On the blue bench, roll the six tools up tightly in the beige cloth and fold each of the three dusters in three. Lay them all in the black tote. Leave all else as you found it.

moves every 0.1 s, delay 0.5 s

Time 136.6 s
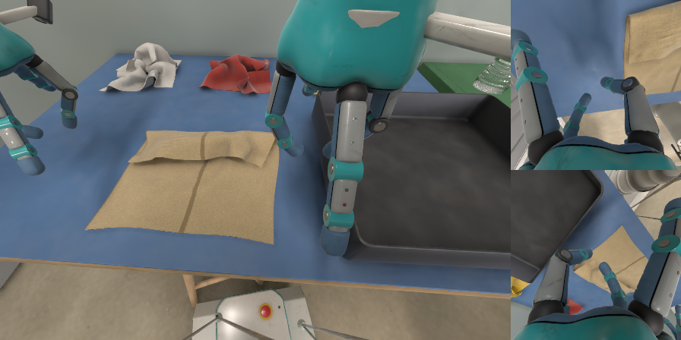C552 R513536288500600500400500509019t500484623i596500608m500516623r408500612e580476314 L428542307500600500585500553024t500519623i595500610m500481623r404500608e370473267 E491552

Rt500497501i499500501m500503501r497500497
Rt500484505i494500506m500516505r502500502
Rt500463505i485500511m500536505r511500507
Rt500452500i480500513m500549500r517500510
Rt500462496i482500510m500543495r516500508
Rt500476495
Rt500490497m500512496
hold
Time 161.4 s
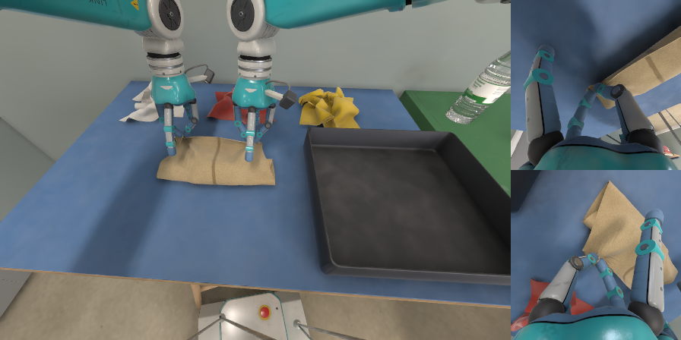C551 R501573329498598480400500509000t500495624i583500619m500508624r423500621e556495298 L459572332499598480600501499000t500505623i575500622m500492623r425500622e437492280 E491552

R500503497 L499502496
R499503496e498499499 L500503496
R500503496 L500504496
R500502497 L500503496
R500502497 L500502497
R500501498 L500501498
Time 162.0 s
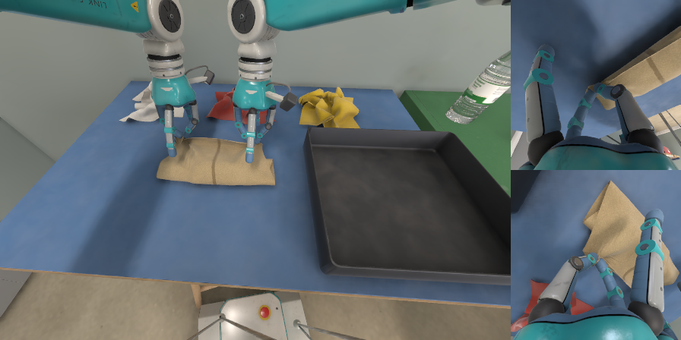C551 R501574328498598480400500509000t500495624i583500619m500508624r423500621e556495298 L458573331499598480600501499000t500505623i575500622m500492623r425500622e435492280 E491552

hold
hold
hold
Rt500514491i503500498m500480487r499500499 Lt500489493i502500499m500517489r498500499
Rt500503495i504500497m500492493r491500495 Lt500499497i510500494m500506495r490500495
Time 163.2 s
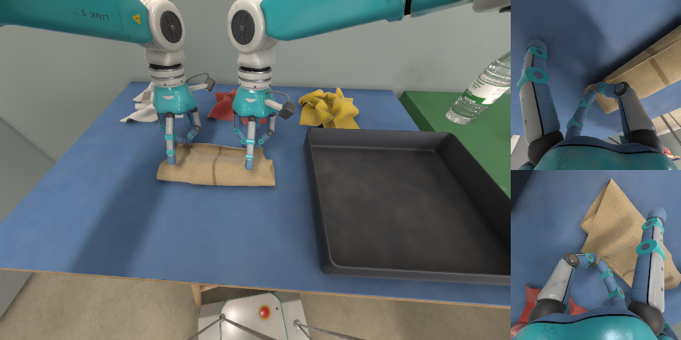C551 R501576327498598480400500509016t500485623i589500615m500514622r411500614e555496297 L459576330499598480600501499016t500516622i590500614m500486622r412500615e435494279 E491552

Rr498500498
Ri504500497
hold
Ri503500497
R501497502i503500497 L499497502
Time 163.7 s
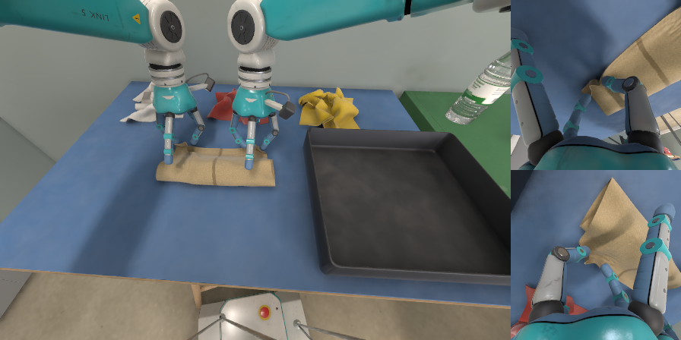C551 R501576327498598480400500509027t500480623i590500614m500520623r405500610e555496297 L459576330499598480600501499026t500520623i596500609m500480623r404500609e435494279 E491552

R503494508i504500496 L496494507
R505489508501498500500 L493491507501499500500
R506485501503494501500 L491488501502497500500
R506482496504491501500i501500499 L487485496503495500500
R507479493504489501500 L486483493503493500500
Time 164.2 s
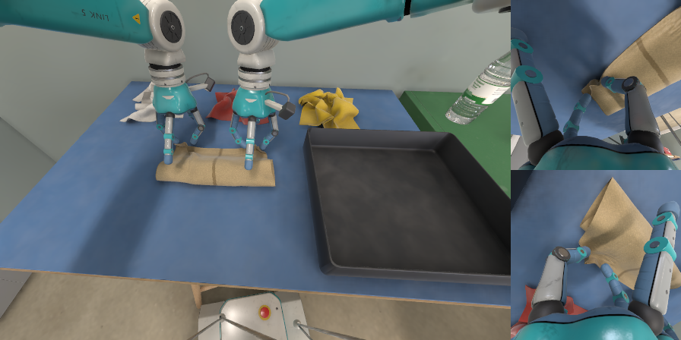C551 R501576327498598480400500509026t500480623i592500612m500520623r404500608e555496297 L458575331499598480600501499026t500520623i596500609m500480623r404500609e436494279 E491552

R509474491505486501500 L483480492504492500500
R510474489505484502500 L481478491504491501500
R507481488505484502500 L480478489504490501500
R504488487504483501500e512490504 L480482485504489500500
R503493486503483501500e508491503 L480489481504487500500
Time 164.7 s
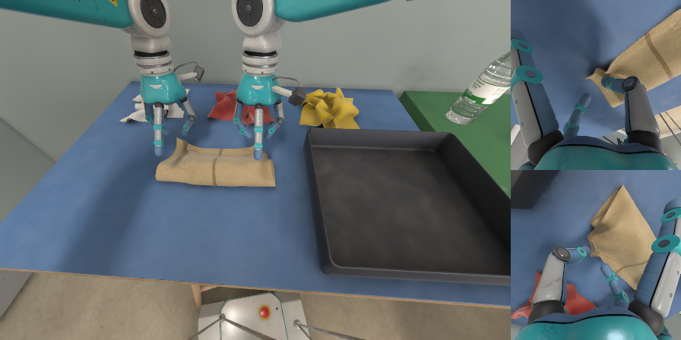C552 R507572335499599485400499496026t500480623i596500608m500520623r404500608e566495307 L455573338500599484600501507026t500520623i596500609m500480623r404500609e425493287 E491552

R502495486503483501500e508496501 L480494477504485501500
R502496486504483501500e506497501 L481495476503485501500
R502496486503484501500 L482496476503485500500
R501495489503485501500 L482496478503486500500
R501497490503488500500 L485496482502489500500
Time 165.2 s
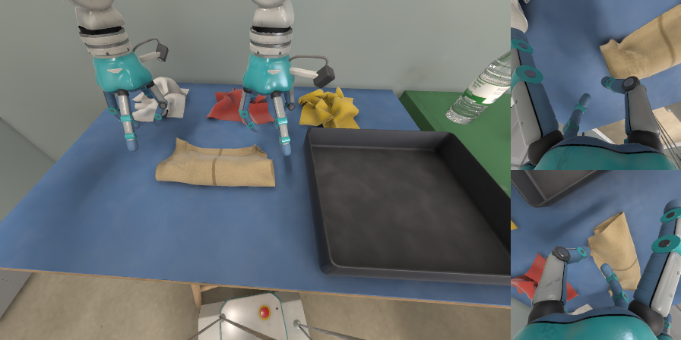C551 R508559321500600494408498462026t500480623i596500608m500520623r404500608e573485303 L440559324501600493595501530026t500520623i596500609m500480623r404500609e399482275 E491552

R501497492502491500500 L490497486502492500500
R501497495501494500500 L494497491501494500500
L497498495
R500499499500499500500
hold
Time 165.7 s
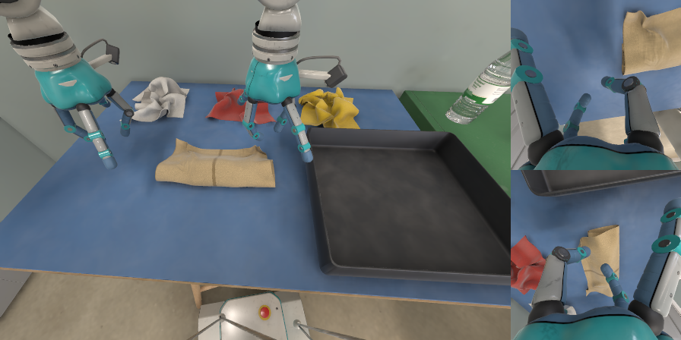C551 R508558316500600499421499439026t500480623i596500608m500520623r404500608e576483304 L432558314501600499586500551026t500520623i596500609m500480623r404500609e384479266 E491552

hold
Rt500498501i499500501m500502501r501500501
Rt500486504i494500505m500513504r506500505
Rt500469505i486500510m500532505r514500510
Rt500459501i480500513m500545501r520500513
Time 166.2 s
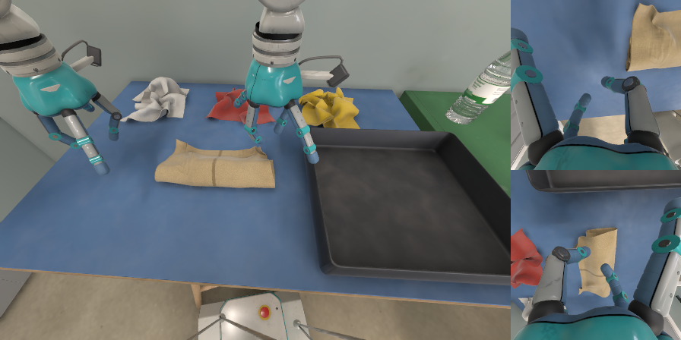C551 R508558314500600500424500435026t500480623i596500608m500520623r404500608e576483304 L430558311501600500583500556026t500520623i596500609m500480623r404500609e382479264 E491552

Rt500463497i482500511m500541497r518500511
Rt500475495m500526495
Rm500512496
Rr503500501
hold
R498499499
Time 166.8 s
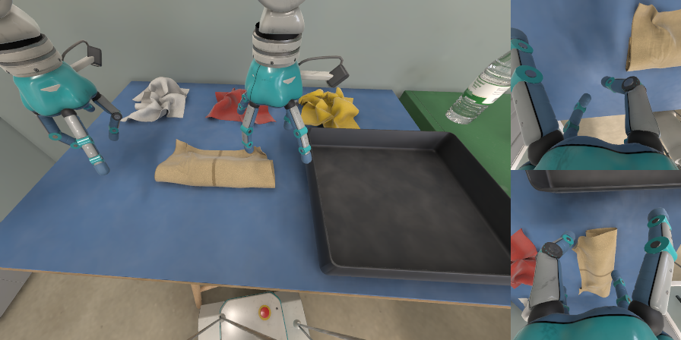C551 R508558314500600500424500435108t500440627i579500620m500561627r421500620e576483304 L430558311501600500583500556026t500520623i596500609m500480623r404500609e382479264 E491552

R491500498
R483501496
R475502495
R470502494
R468502494
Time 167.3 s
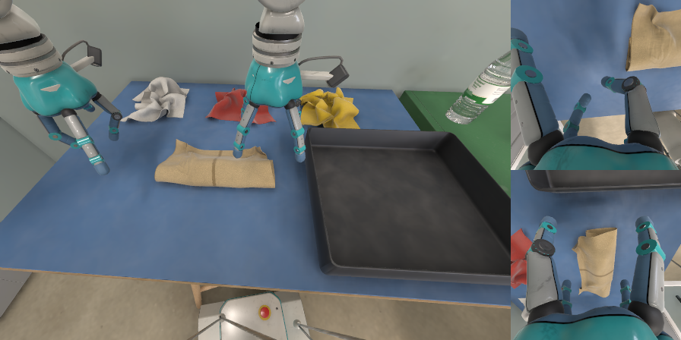C551 R508558314500600500424500435126t500427623i573500623m500573623r427500623e576483304 L430558311501600500583500556026t500520623i596500609m500480623r404500609e382479264 E491552

R469503494
R469503493
R473506494
R481512496
R489516497
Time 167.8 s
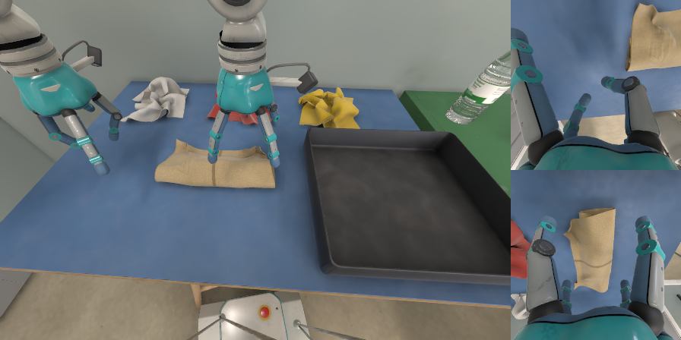C551 R494560312500600500424500435126t500427623i573500623m500573623r427500623e562485303 L430558311501600500583500556026t500520623i596500609m500480623r404500609e382479264 E491552

R496515498
R500510499
hold
hold
R500499499
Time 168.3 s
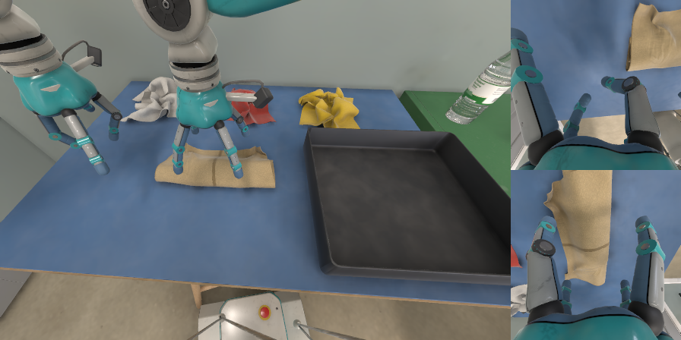C551 R482566310500600500424500435126t500427623i573500623m500573623r427500623e549490298 L430558311501600500583500556026t500520623i596500609m500480623r404500609e382479264 E491552

hold
R500500500
R500502501
R500506502
R500510504
R500512504
R500512502
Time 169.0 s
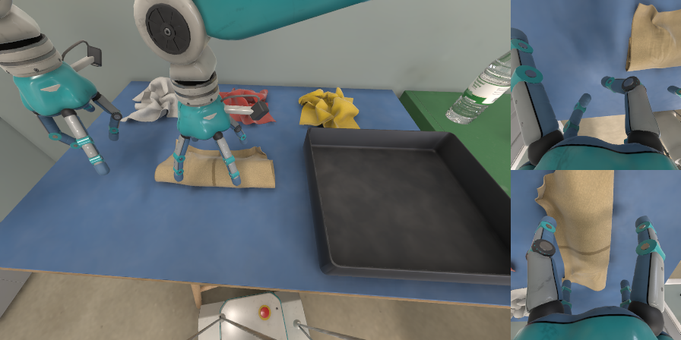C551 R482568310500600500424500435126t500427623i573500623m500573623r427500623e548492297 L430558311501600500583500556026t500520623i596500609m500480623r404500609e382479264 E491552

R500512501500501501500
R500511499
R500509499500500500500
R500507500
R500504499
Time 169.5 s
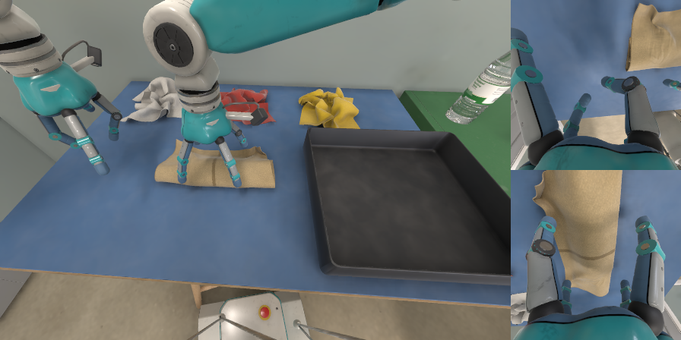C551 R482574312500600500424500435126t500427623i573500623m500573623r427500623e547495295 L430558311501600500583500556026t500520623i596500609m500480623r404500609e382479264 E491552

hold
hold
hold
Rt500505500i495500500m500495500r505500500
hold
